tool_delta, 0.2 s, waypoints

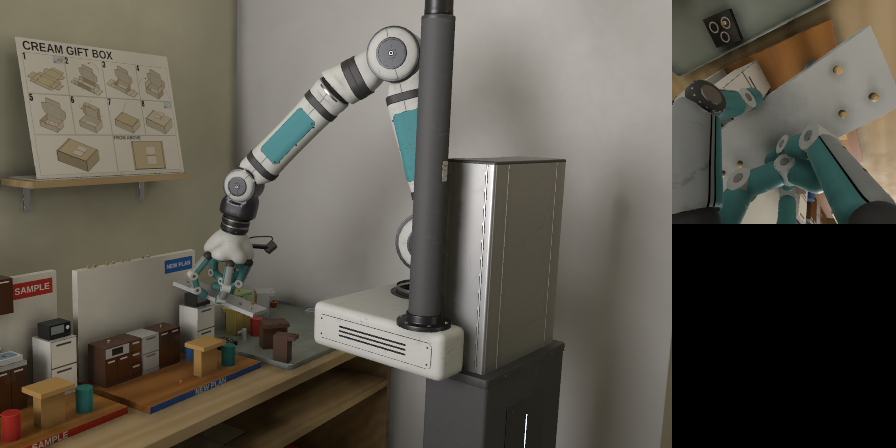R -240 369 1465, -22 97 10, -36 2 -93, 65, tips 0 -45 147, -13 4 122, 19 34 135, -19 34 135, 20 7 93. Base. Camera 534, 0 14 99, 100 -3 0

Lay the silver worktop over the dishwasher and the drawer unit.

R484527505501497465485t500517495i498501497m500492498r500492498l500500501 B500500500
